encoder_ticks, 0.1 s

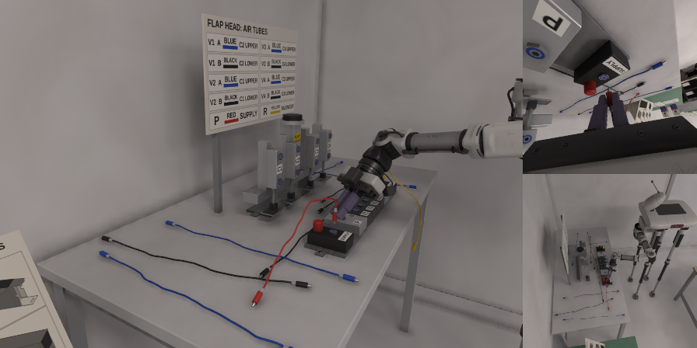R joints -98 94 102 124 138 78 84, 632 378 948, 34 60 -72, -87 49 -1, 11. Torso joints 687. Base. Camera 342 1201 1300, 51 -81 -28, -85 -53 1
930,3116,3206,3453,3621,2941,3006,11,687,0,0,2048

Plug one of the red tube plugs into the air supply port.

942,3106,3221,3447,3632,2943,2997,0,687,0,0,2048
